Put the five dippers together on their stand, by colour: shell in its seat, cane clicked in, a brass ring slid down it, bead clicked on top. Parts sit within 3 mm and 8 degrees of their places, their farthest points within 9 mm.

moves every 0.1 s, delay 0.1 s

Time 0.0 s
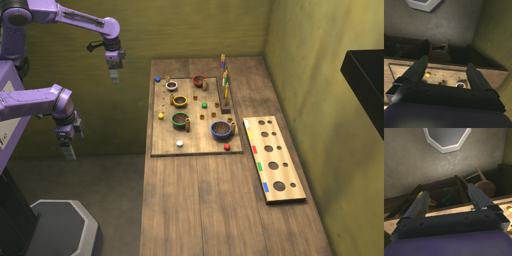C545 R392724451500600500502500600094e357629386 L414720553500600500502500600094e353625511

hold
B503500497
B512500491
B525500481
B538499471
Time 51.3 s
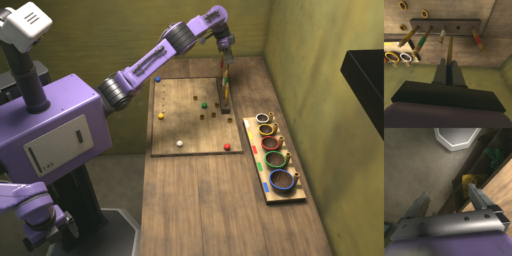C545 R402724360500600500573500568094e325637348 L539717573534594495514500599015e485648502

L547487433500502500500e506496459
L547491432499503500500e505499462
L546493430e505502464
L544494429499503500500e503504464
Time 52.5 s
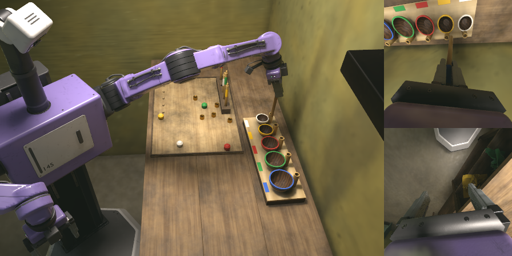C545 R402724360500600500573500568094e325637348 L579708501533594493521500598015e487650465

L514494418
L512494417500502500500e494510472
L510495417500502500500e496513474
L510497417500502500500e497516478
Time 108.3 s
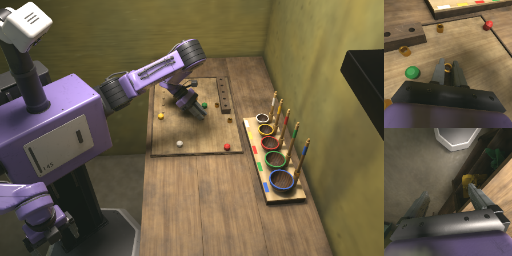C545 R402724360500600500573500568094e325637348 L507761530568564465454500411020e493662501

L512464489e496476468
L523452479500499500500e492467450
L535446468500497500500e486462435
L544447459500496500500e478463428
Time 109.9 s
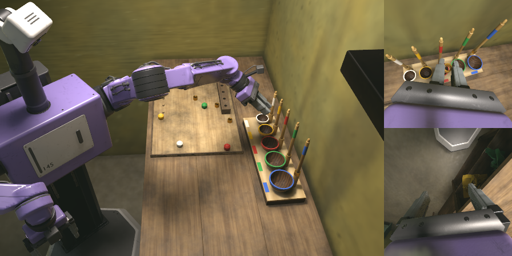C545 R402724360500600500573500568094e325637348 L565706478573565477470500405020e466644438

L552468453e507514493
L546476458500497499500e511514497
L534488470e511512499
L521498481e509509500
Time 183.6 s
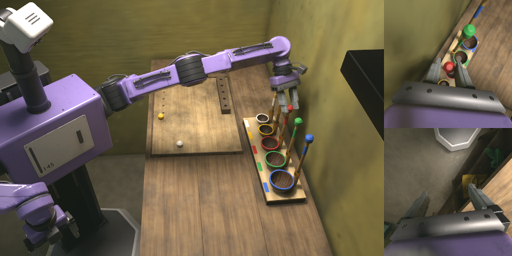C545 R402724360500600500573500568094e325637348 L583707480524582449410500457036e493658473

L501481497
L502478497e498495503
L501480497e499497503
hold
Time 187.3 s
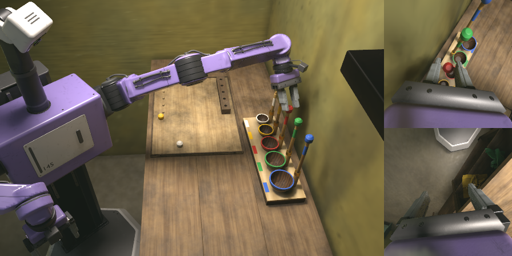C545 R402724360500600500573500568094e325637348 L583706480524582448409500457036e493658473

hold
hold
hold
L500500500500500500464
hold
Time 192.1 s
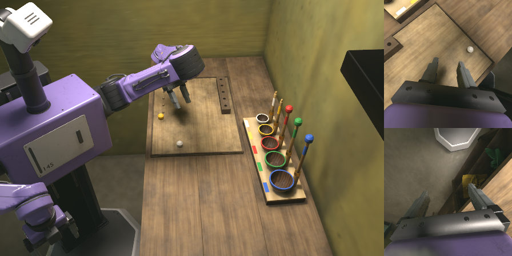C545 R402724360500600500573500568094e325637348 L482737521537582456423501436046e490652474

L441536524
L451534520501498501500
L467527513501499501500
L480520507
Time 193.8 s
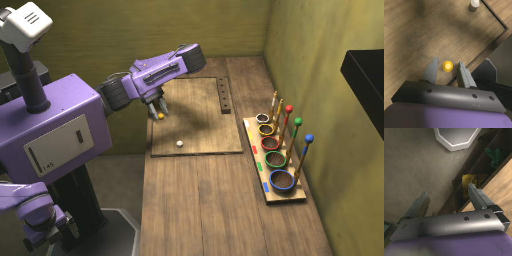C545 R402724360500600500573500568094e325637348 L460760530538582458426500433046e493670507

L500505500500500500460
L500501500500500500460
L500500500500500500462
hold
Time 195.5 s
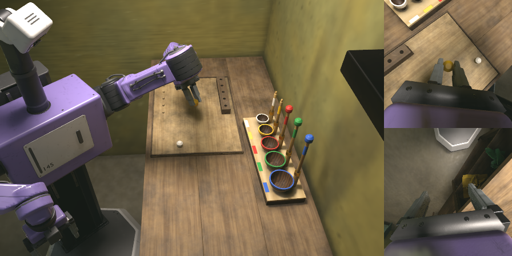C545 R402724360500600500573500568094e325637348 L502732520538582458427499432025e488650470

L578469480e487490479
L578469481500499499500e491494486
L578469481e495497493
L578469481500498499500e498499498
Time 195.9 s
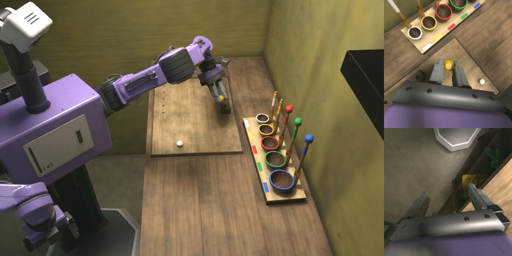C545 R402724360500600500573500568094e325637348 L527722513539583459428500431025e483646461

L578469480e502502504
L578469480e507505509
L578470480e511508515
L578473481e515512520
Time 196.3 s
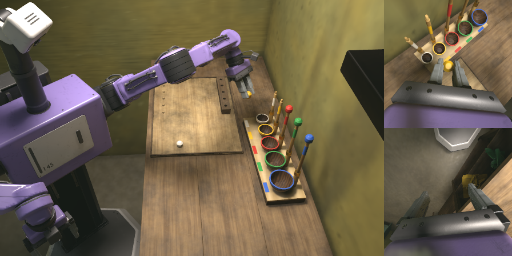C545 R402724360500600500573500568094e325637348 L553711507539583460429499430025e484646462

L573479483e517516523
L564486485499498498500e518519524
L546496489
L529502493
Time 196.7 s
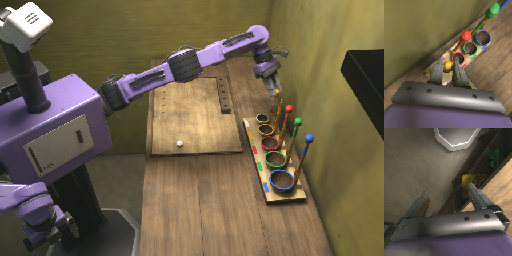C545 R402724360500600500573500568094e325637348 L576705501540583460429499429025e489651469

L514505497500500499500
L506505500
hold
hold
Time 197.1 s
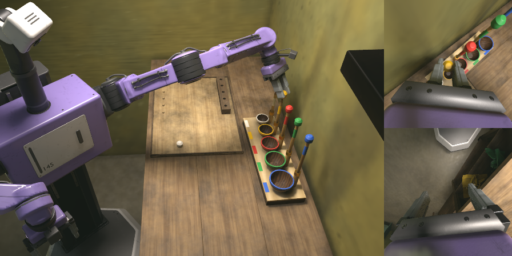C545 R402724360500600500573500568094e325637348 L581706500540582460429500429025e491655472

hold
hold
L499505501
L498510502
L498515502
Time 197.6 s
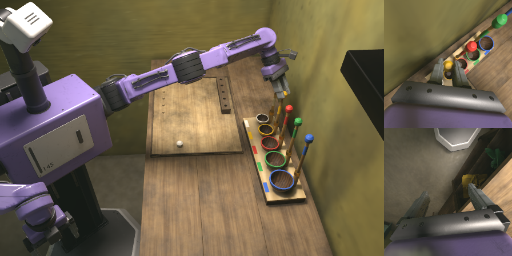C545 R402724360500600500573500568094e325637348 L581707500540582460429500429025e492655472

L499515501
L500511500
L500506500
hold
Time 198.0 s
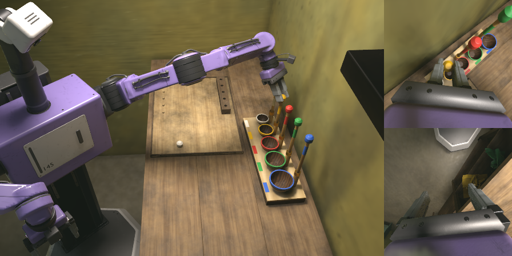C545 R402724360500600500573500568094e325637348 L581711500540582460429500429025e492656472

hold
hold
hold
L500500500500500500511
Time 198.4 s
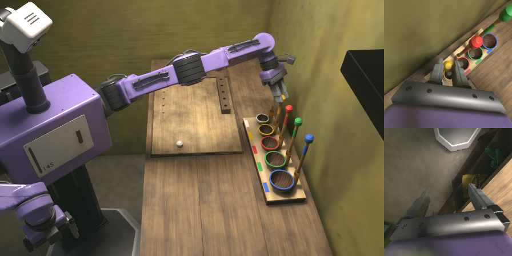C545 R402724360500600500573500568094e325637348 L581712500541582460429500429025e492656472

hold
L500500500
hold
L500495499
L501488498
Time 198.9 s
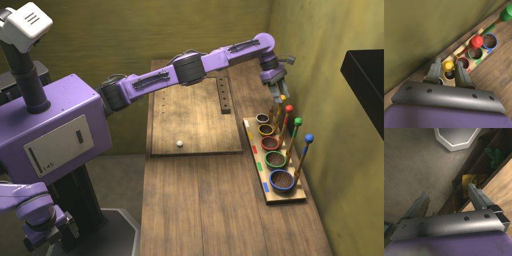C545 R402724360500600500573500568094e325637348 L581712500541582460429500429036e492656472

L503481497
L503477496e498495501
L503480497
L501487498
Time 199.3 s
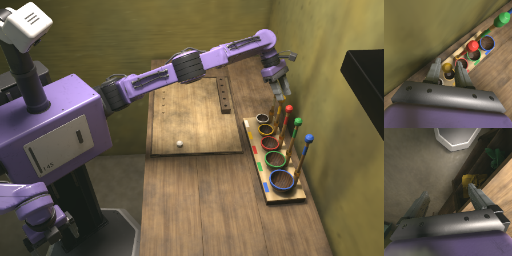C545 R402724360500600500573500568094e325637348 L582707499541582460429500429036e492655472

hold
hold
hold
L500500500500500500471
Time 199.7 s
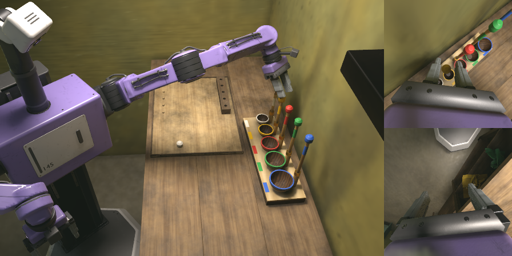C545 R402724360500600500573500568094e325637348 L582704499541582460429500429036e491654472

hold
hold
hold
L500503500
L501508499
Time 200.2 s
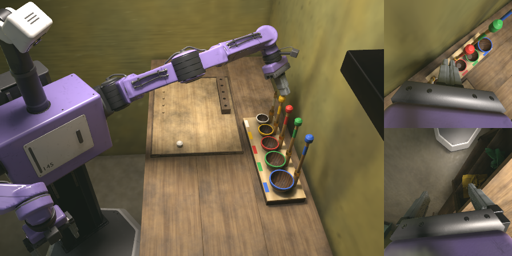C545 R402724360500600500573500568094e325637348 L582704499541582460429500429004e491654472

L501513498
L502515498
L501515499
hold
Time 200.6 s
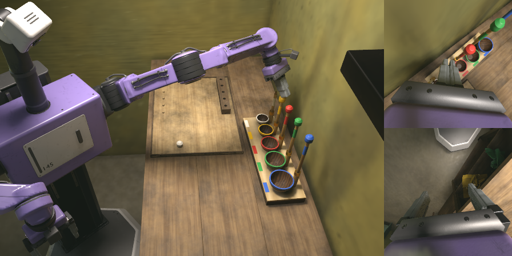C545 R402724360500600500573500568094e326637348 L582706498541582459429501429004e492655472

hold
hold
hold
L501503502
L500494503
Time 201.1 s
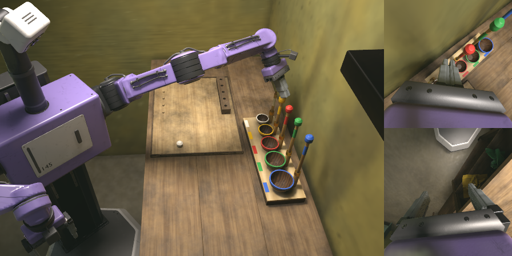C545 R401724360501600500573500568094e326637348 L582706498542581459429501429004e492655472

L500492503
hold
hold
L498497500500500500532
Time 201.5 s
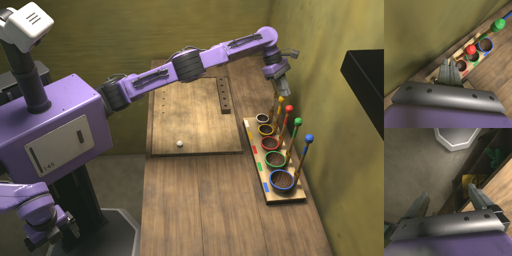C545 R403724360500600500573500568094e325637348 L582705499541582460429500429004e491654473

hold
hold
hold
hold
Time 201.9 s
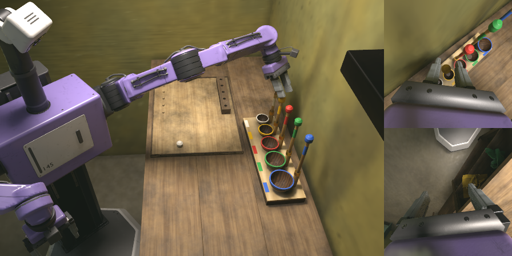C545 R402724360500600500573500568094e325637348 L582704499540582460429500429036e491653473

L498506501e502505496
L497515502
L497522503
L498523503
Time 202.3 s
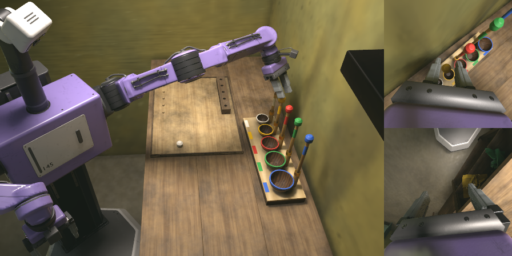C545 R402724360500600500573500568094e325637348 L581706499541582460429500429036e492655472

L498516503
L498508502
hold
hold
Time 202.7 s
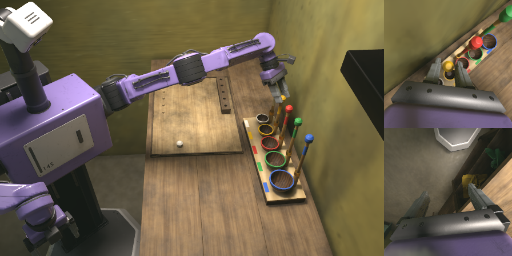C545 R402724360500600500573500568094e326637348 L581712500541582459429500429036e492656472

hold
L500500500500500500464
hold
hold
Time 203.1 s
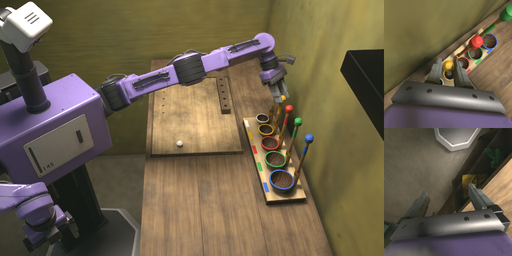C545 R402724360500600500573500568094e326637348 L581712500541582459429500429025e492656472

hold
L500499500
L500497500
L500496500
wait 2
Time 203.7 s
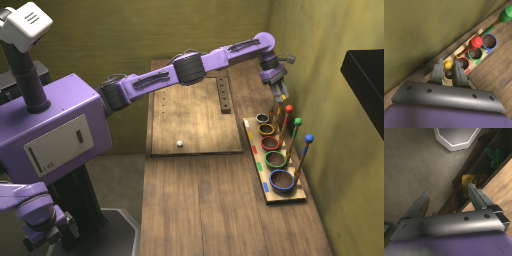C545 R402724360500600500573500568094e326637348 L581711500541582460429500429025e492656472

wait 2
L500502500
L499503500
L499503500
hold
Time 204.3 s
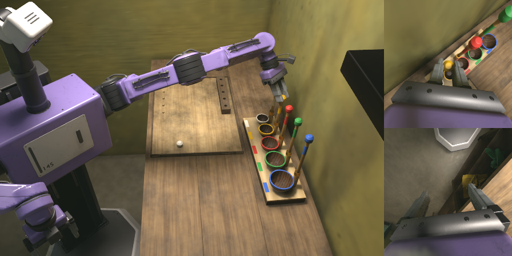C545 R402724360500600500573500568094e326637348 L581711500541582459429500429025e492656472

hold
L500500500500500500521
hold
hold
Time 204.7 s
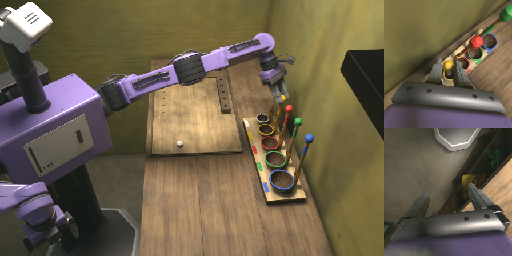C545 R402724360500600500573500568094e326637348 L581712500541582459429500429045e492656472

hold
L500499500
L500491500
L499482500e497495500
L494474499
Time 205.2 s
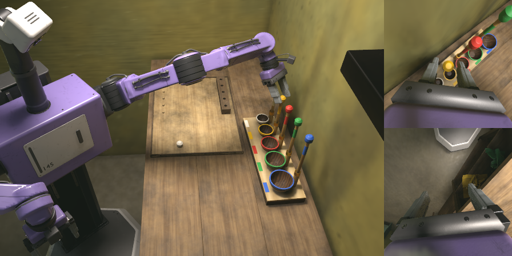C545 R402724360500600500573500568094e326637348 L581711500541582459429500429046e492656472

L486472498500502500500
L470481496500505500500
L454494493500510500500e482479480
L438511491500516500500e482482476
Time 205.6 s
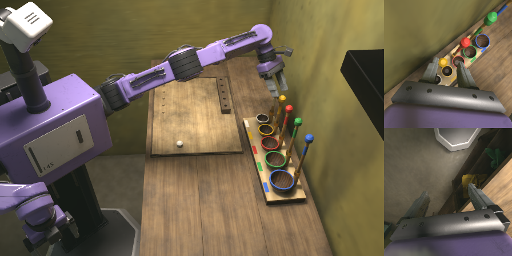C545 R402724360500600500573500568094e326637348 L575703499539582458427500431046e489651470

L428524489500522501500e483486476
L422533488500526501500e486490479
L420538488500528501500e490495482
L420540489500529501500e493500483
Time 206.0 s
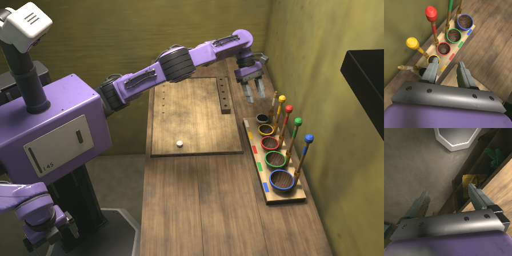C545 R402724360500600500573500568094e326637348 L552710496529582451413501450046e483646462

L420541489500529501500e497505483
L420540489500529501500e500510482
L420540490499528501500e502514481
L419540490499528501500e504520480
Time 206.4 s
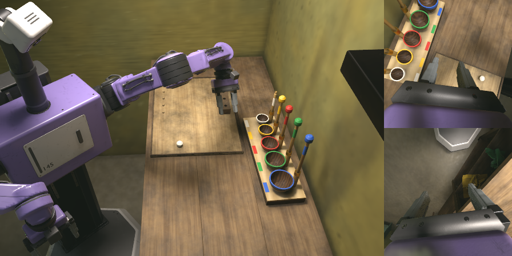C545 R402724360500600500573500568094e326637348 L526724493512582444402501481046e482647456

L420540491500528501500e506526478
L420541491500529501500e507532476
L423543492500527501500e508538476
L432543493500522501500e509541481
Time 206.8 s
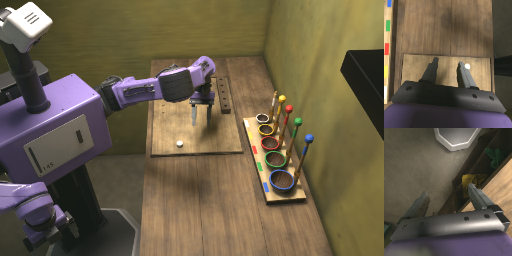C545 R402724360500600500573500568094e325637348 L500737490494582443401501512046e483654449

L444540495500516501500e509539486
L462532497500510501500e507530491
L477523498
L489514499
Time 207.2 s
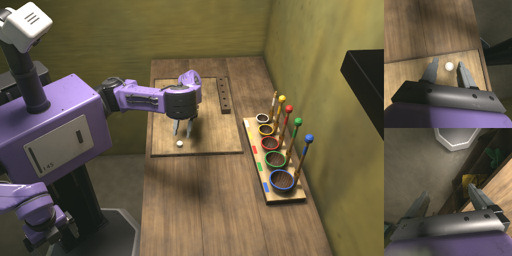C545 R402724360500600500573500568094e325637348 L482750488484582445404500529046e486666443

L496508500
hold
hold
hold
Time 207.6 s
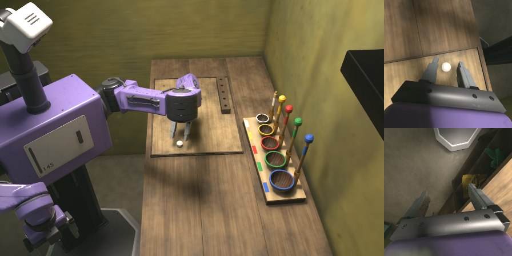C545 R402724360500600500573500568094e325637348 L481752488483582445405500530046e487669443

L500500500
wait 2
L500504500
L500509500
L500517500
L500522499e506515502
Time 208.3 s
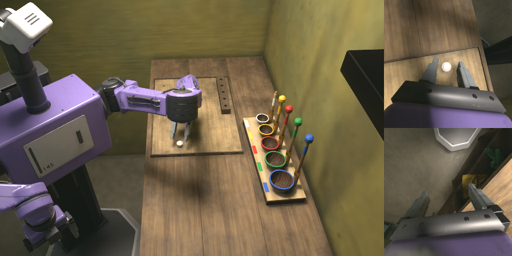C545 R402724360500600500573500568094e325637348 L481754488483582445405500530046e487670444

L501521499
L500517500
L500510500
L500505500500500500460
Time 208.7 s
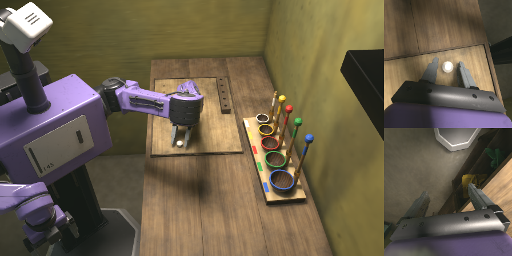C545 R402724360500600500573500568094e325637348 L481761488482582445405500530046e489674445

L500501500500500500460
L500500500500500500460
L500500500500500500490
L500499500500500500490
L501492500500500500490
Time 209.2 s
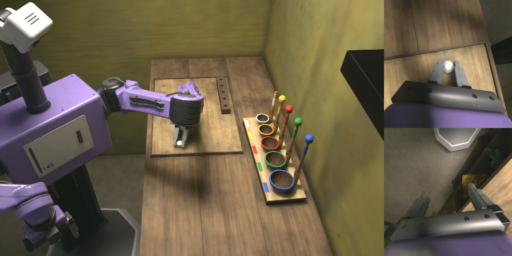C545 R402724360500600500573500568094e325637348 L481761488483582445405500530025e489675445

L503483501
L512469504500497500500e494479499
L524459507500494500500e493471504
L541454512500489500500e495464513
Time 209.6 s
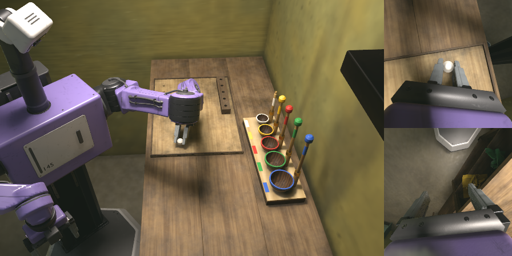C545 R402724360500600500573500568094e325637348 L482757488483582445404500529025e488671445

L554454516500485500500e496462521
L564458519500481500500e499465529
L569462521500479500500e500469531
L571465521500478499500e501475532
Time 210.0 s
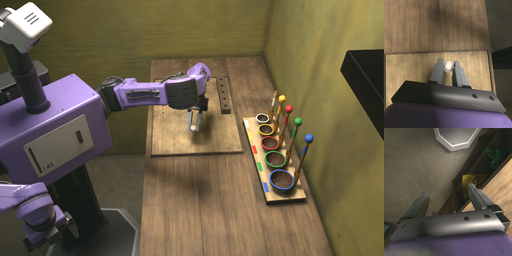C545 R402724360500600500573500568094e325637348 L498742493491582443401499515025e487660450

L572467522500478499500e501479532
L572468522500478499500e501483531
L573468522500478499500e502487532
L573468522500478499500e504492531
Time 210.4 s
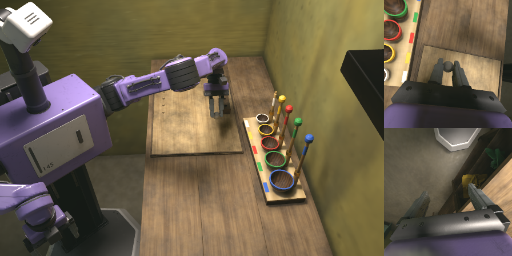C545 R402724360500600500573500568094e325637348 L522731500505582443400499490025e487652461

L573468523500478499500e505496531
L573468523500478499500e506501531
L573468523500478499500e507505532
L574469522500479499500e509510535
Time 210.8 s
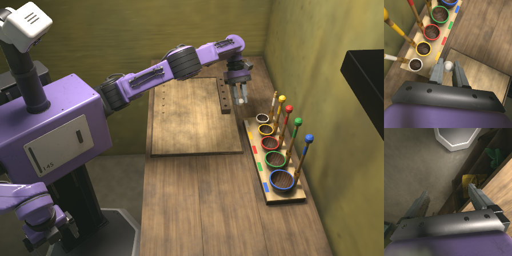C545 R402724360500600500573500568094e325637348 L546720507518582446406499466025e489650472

L573472522500480499500e511516538
L565479520500485498500e511521539
L555488517500489498500e510525539
L538497511e508523530
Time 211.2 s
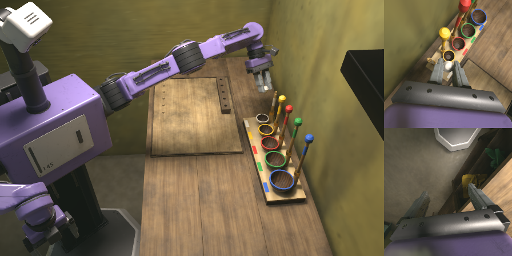C545 R402724360500600500573500568094e325637348 L569710515529582451415499447025e492654484

L522503507
L510505503
L504504500
hold
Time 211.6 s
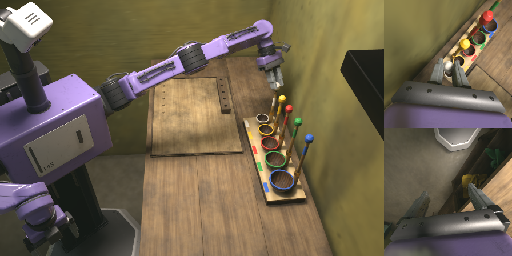C545 R402724360500600500573500568094e325637348 L579710518533582453418500443025e494661492

hold
L500501500
hold
hold
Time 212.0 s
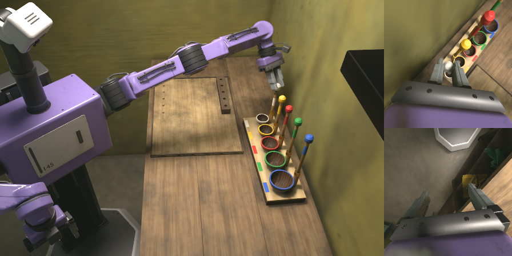C545 R402724360500600500573500568094e325637348 L579711518533582453418500443025e494661493

hold
L500505500
L500510500
L500515501
L500515500
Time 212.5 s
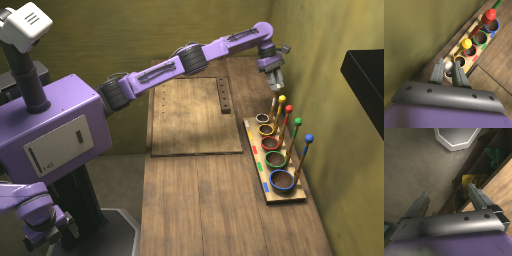C545 R402724360500600500573500568094e325637348 L579712518533582453418500442025e495662492

L499511500
hold
hold
hold
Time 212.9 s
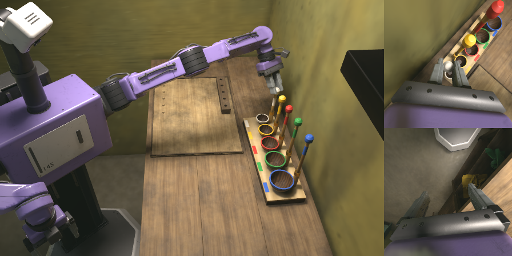C545 R402724360500600500573500568094e325637348 L579716518533582453418500442025e495663492

hold
L500501500500500501511
hold
hold
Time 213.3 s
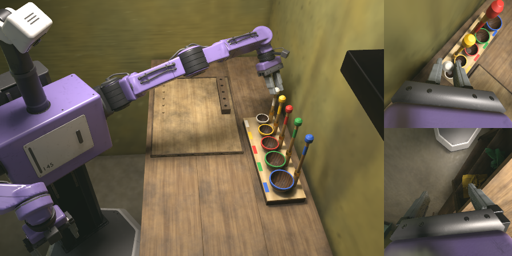C545 R402724360500600500573500568094e325637348 L579716518533582453418500442036e495663492

hold
L500498500
L501491499
L502484498
